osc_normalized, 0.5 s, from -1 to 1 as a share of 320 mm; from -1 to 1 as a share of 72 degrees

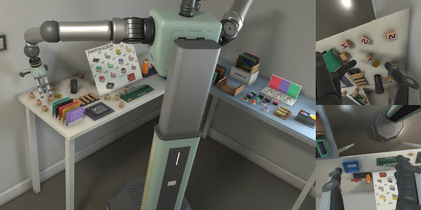R 410 -213 369, -1 1 -100, -49 87 1, 126, tips 0 -75 145, 23 74 147, 0 74 147, -23 74 147. L 396 621 105, 5 -19 -98, 99 16 2, 68, tips 0 49 145, 23 -103 129, 0 -37 147, -23 -102 129. Base. Camera -1231 642 1074, 77 -35 -54, -32 -94 15

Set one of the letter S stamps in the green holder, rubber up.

[-0.001, -0.009, -0.010, -0.004, -0.003, 0.007, -1.00, 0.000, 0.000, 0.000, 0.000, 0.000, 0.000, 0.000, 0.000, 0.000, 0.000, 0.000, 0.000, -0.056, 0.089, -0.066, 0.133, 0.005, -0.242, 0.35, 0.000, -0.039, -0.001, 0.000, 0.000, 0.000, 0.000, 0.021, 0.000, 0.000, 0.000, 0.000, 0.000, 0.000, 0.000]
